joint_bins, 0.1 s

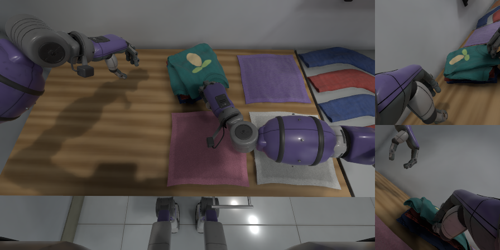R joints 71 48 -96 118 -48 -56 105, 475 -54 809, 62 25 -74, 69 28 67, 0, tips 15 45 121, 20 56 125, 4 56 124, -13 53 122. L joints 58 57 -34 117 56 -56 11, 516 186 893, 14 -9 -99, -83 53 -17, 40, tips 15 -19 125, 21 -74 126, 4 -74 126, -13 -75 122. Torso joints 405. Base. Head 0 66. Camera 155 0 1262, 41 0 -91, 0 -100 0

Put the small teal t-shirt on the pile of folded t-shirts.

128 128 128 128 128 128 128 0 128 128 128 128 128 128 128 127 128 128 128 128 128 128 128 128 128 128 128 106 128 128 128 128 128 128 128 128 128 128 128 128 128 128 128 128 128 128
